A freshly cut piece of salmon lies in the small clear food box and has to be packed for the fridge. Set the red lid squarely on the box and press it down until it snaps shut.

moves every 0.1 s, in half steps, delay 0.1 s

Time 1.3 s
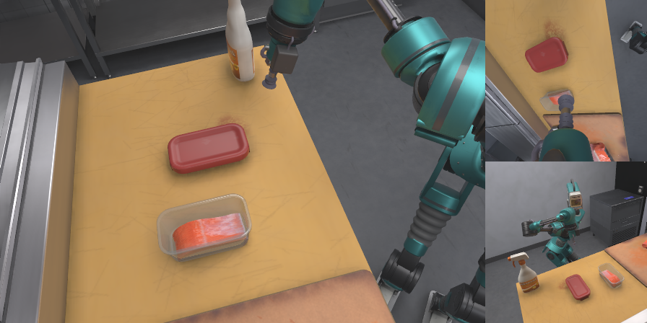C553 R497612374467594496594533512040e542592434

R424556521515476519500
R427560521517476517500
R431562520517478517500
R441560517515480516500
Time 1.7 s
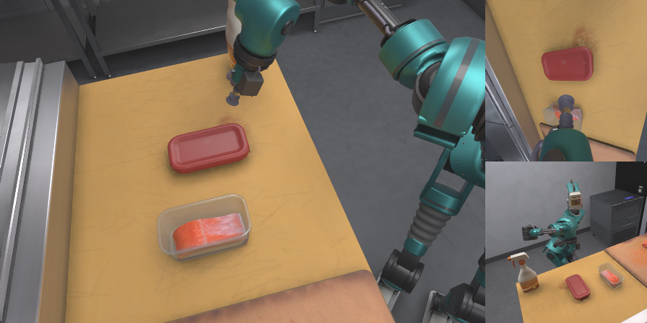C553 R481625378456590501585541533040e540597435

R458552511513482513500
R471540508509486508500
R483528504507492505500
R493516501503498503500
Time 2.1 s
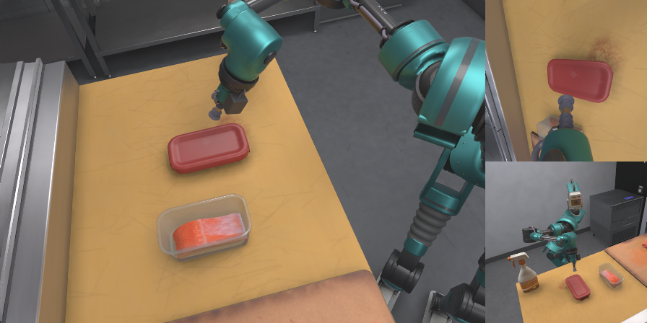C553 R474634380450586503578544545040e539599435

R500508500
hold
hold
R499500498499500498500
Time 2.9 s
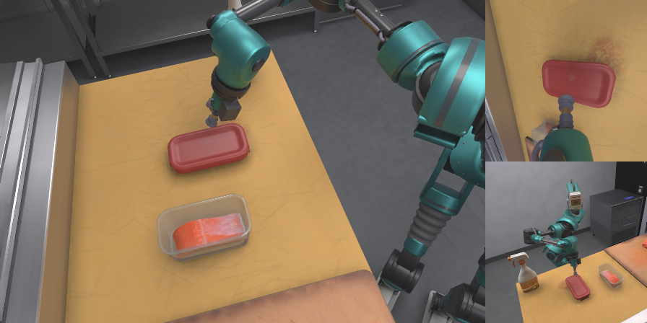C553 R472638380459591502582536544040e536599434

R486538499498500468500
R486538499499500470500
R489540499500500469500
R492538499499500470460
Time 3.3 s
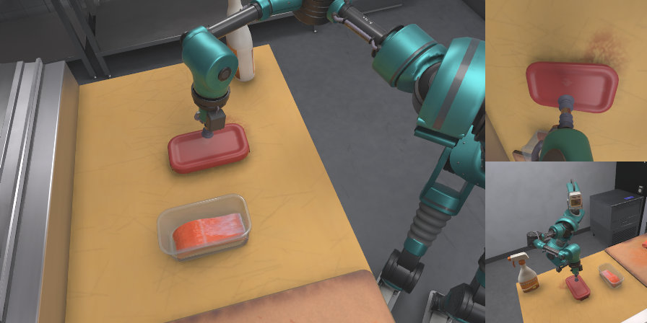C553 R469648380485599501589513544040e527604428

R496532501497500474500
R498526501499500480500
R500520500501500489500
R500516500
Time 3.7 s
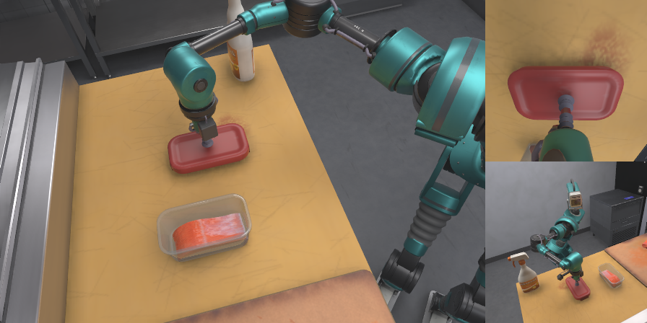C553 R468654380500600500590500544000e522607424

R500510500
R500506500
R500504500
hold
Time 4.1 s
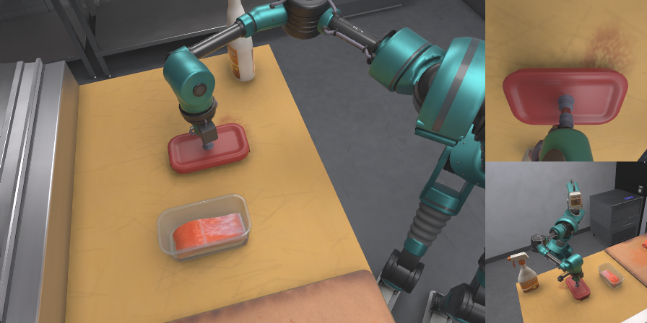C553 R468655380500600500590500544000e522607424

hold
R500482497e497508500
R501458492
R499434477
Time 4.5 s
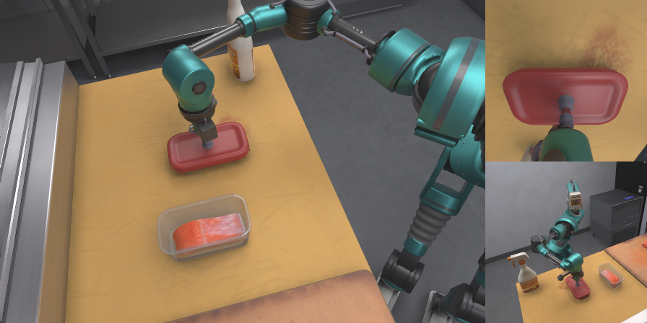C553 R468651379500600500590500544000e522608424

R501420460
R500426443
R500438433
R500462449
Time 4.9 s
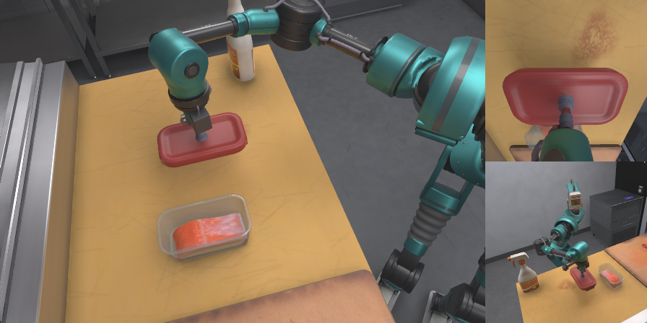C553 R468635368500600500590500544000e514612415

R501484473
R501492486
R500494487
R500496487500502500500e496508488
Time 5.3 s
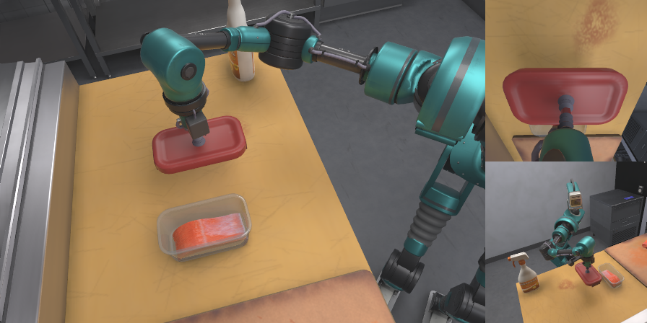C553 R468633364500600500590500544000e511616411

R499494483500500500500
R500494482
R500496482
R500496484500500500500
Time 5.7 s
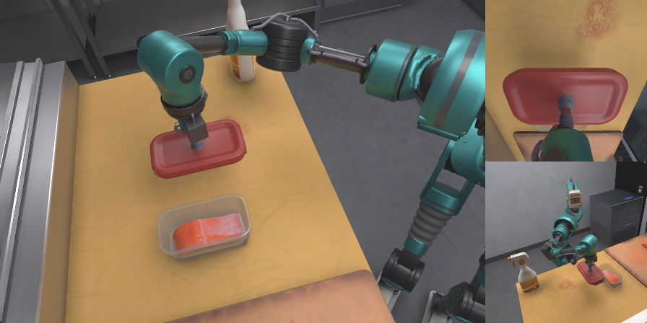C553 R468632360500600500590500544000e510616408

R499494483e499514496
R500496484e496520493
R499486477e492504481
R501480445e483482454
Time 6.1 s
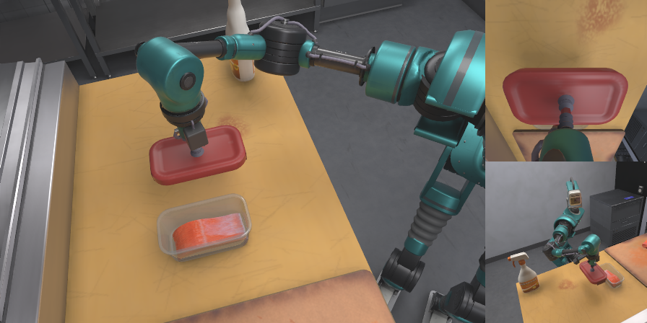C553 R468632356500600500590500544000e508616405

R500476412e474478431
R500482402e474482421
R501502419e481500436
R501514445
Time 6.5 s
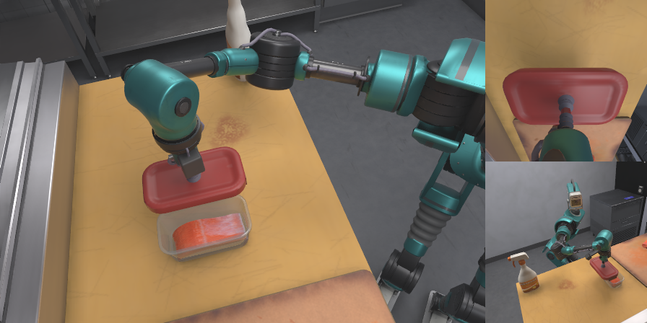C553 R468629338500600500590500544000e503614391

R501514460
R501512479
R499512496
R500510503
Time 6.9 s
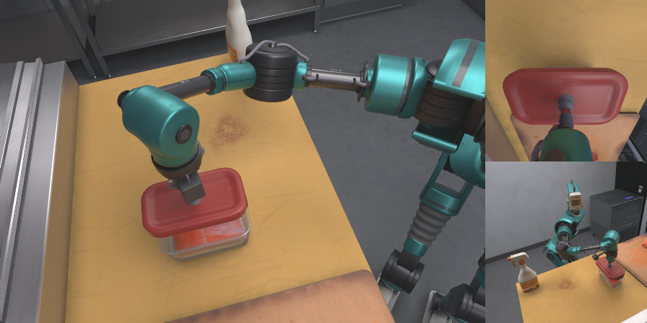C553 R468632332500600500590500544000e502614387

hold
R500502500
hold
hold
R502502499
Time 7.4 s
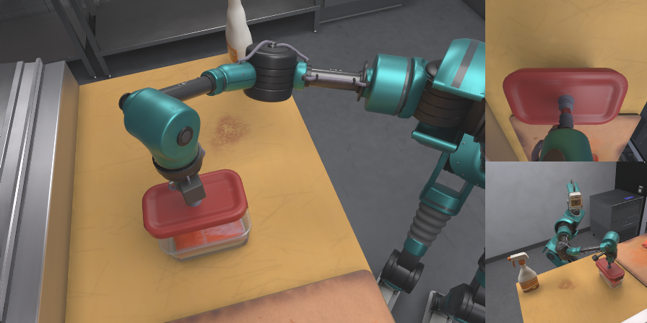C553 R468633333500600500590500544000e502615387

R505510491
R509518485
R509524485
R507526489
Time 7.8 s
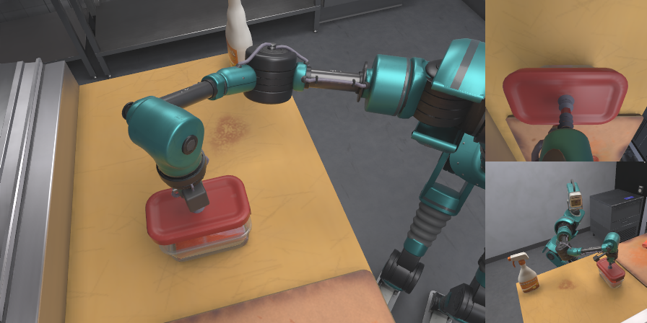C553 R470637330500600500590500544000e502616387

R503522495
R500518500
R500516500
R500514500
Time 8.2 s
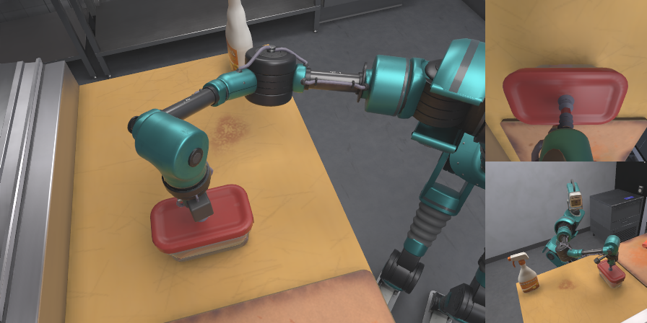C553 R470641329500600500590500544000e502617388

R500512500
R500512500
R500510500
R500506500
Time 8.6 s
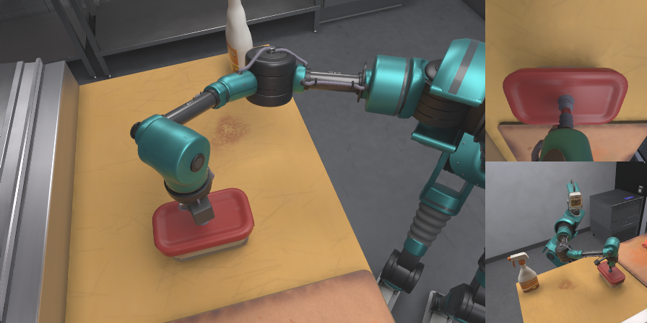C553 R470644329500600500590500544000e502618388

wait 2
R500500500
R500504500
R500510500
R500512500
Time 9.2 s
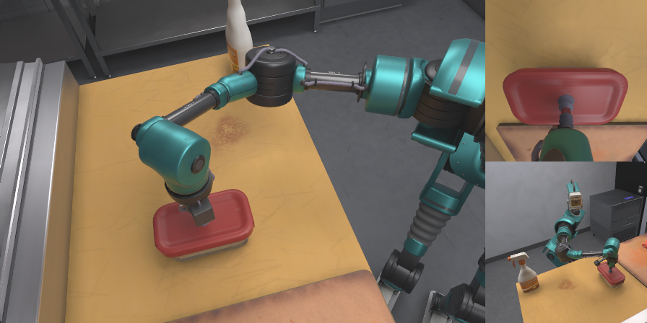C553 R470645329500600500590500544000e502618389

R500514500
R500518500
R500524500
R500526500
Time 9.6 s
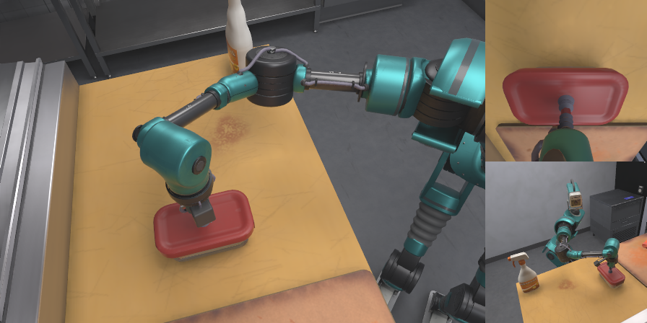C553 R470645329500600499590501544000e502619389

R498526501
R498528501
R498530501
R498532501
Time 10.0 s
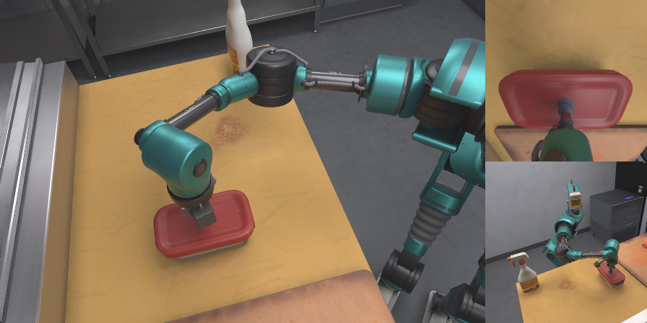C553 R470647329500600499590501544000e503619389

R500534500
R497502500500500500500
R497502500502500499500
R500502500
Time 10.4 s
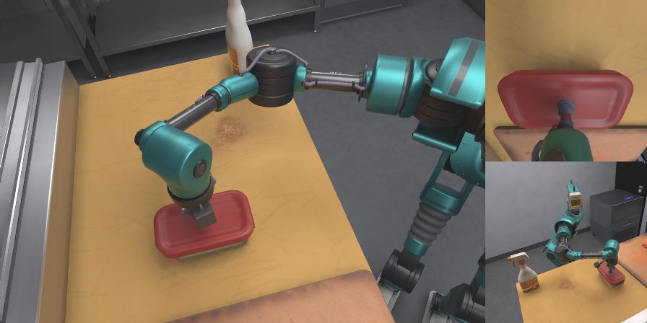C553 R470647329500600499590501544000e503619389

hold
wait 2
R501498502
R501494502
hold
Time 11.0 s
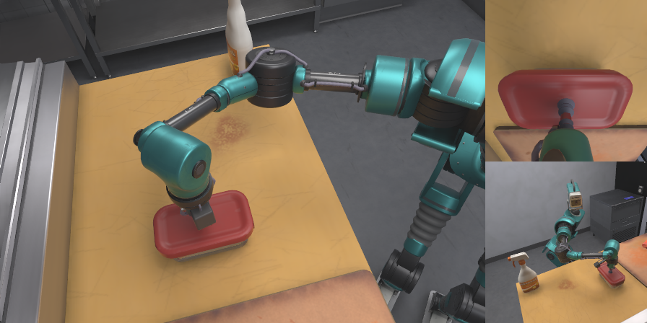C553 R470647329500600499590500544000e503619389

hold
hold
R500502500
R500506500500500500530
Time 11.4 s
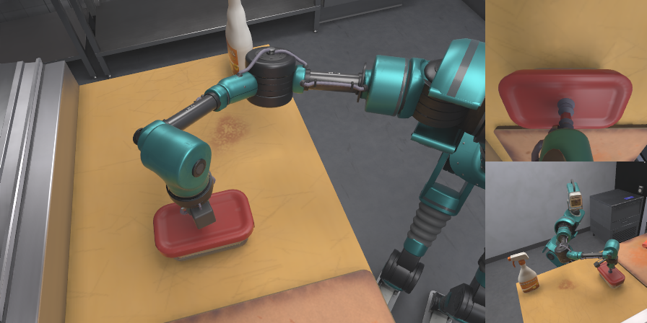C553 R470647329500600499590500544000e503619389

hold
R500504500
hold
hold
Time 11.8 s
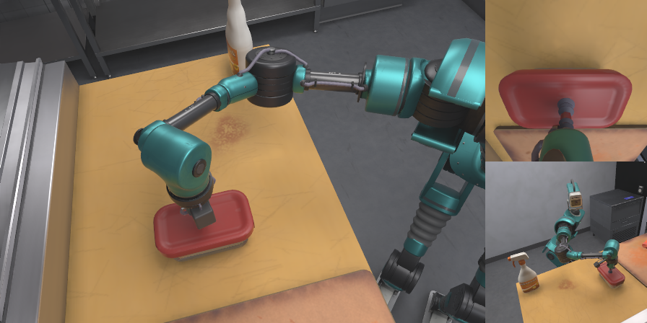C553 R470647329500600499590500544040e503619389

R500506500
R500504500
R500492500
R500476500501500502500
R503464500498500510500
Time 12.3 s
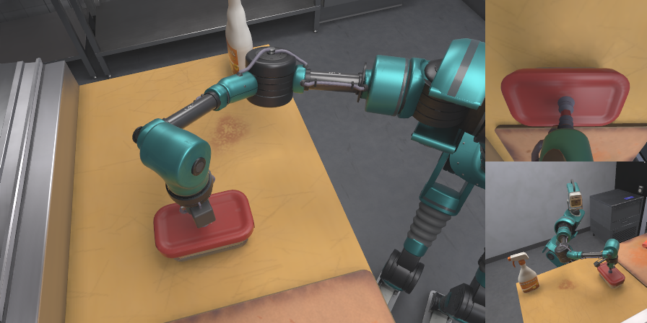C553 R470644329500600499590500544040e502618389

R507454502492500519500
R511446504490500526500
R512442506488500530500
R516442507487500531500
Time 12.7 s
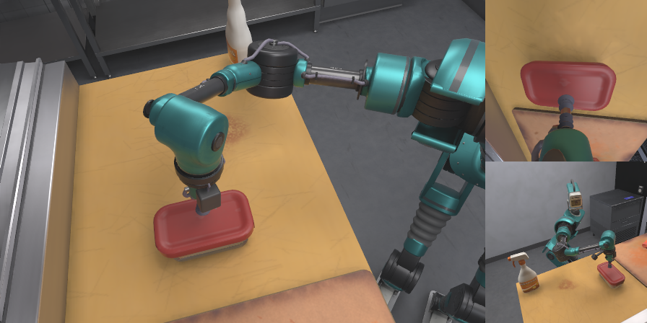C553 R472634330484599494589517543040e503617392

R520442509487500529500
R523444509487500529500
R524448511488500530500
R522458508491500523500
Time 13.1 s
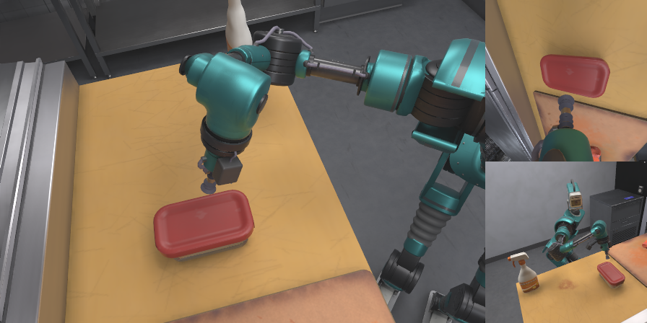C553 R477622332462591484582541540040e505616398

R515470506494500515500
R507484502496500508500
hold
R500500500
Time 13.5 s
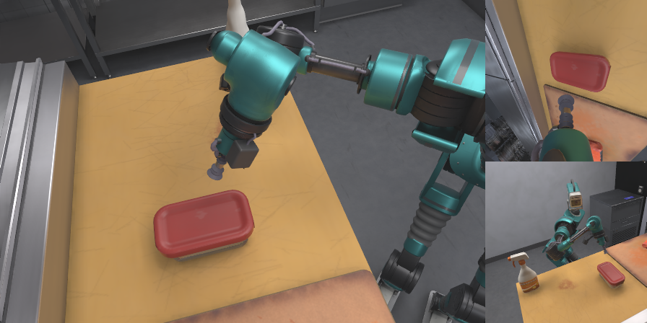C553 R480616333453586480577551538040e506615401

hold
hold
hold
hold
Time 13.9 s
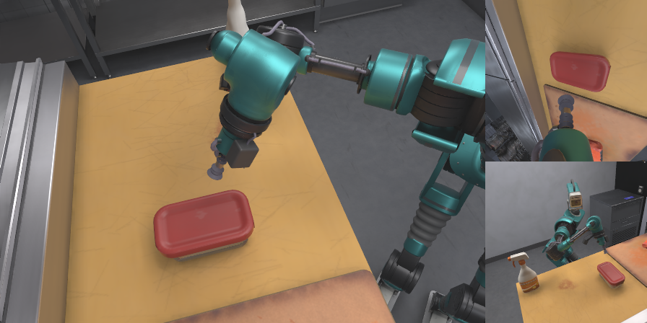C553 R480616333453586480577551538040e506615401

hold
hold
hold
hold
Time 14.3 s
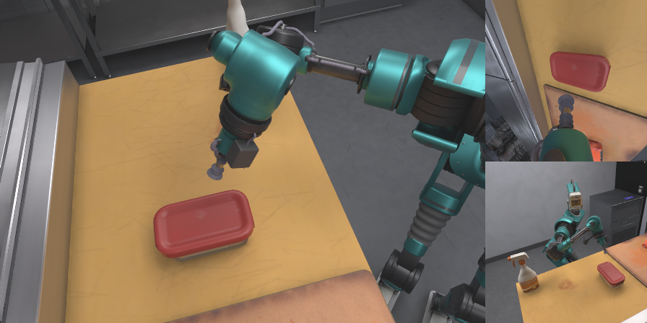C553 R480616333453586480577551538040e506615401

done
